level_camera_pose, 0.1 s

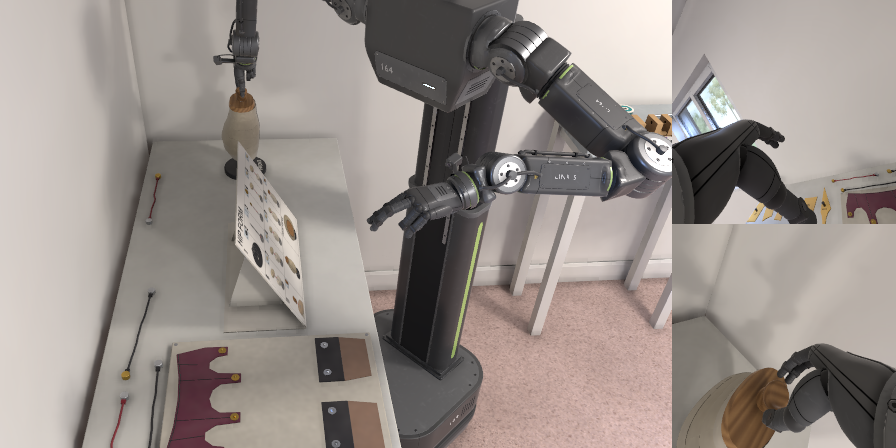R -244 848 1753, 1 100 0, -20 1 98, 41, tips 13 12 105, 20 66 105, 5 66 105, -8 34 55, -18 32 49. L 119 661 864, -60 79 -11, 67 57 47, 81, tips 13 10 103, 20 -89 104, 5 -89 105, -8 -33 56, -18 -33 50. Base. Camera 1124, 2 60 80, 100 -4 0
R439712688501600500480501598041t500500500i500500500m500500500r500500500l500500500 L530665466440579489567557547081t500500500i500500500m500500500r500500500l500500500 B500500500

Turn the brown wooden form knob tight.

R439712688500600500430500572041l500501501 Lr500500499
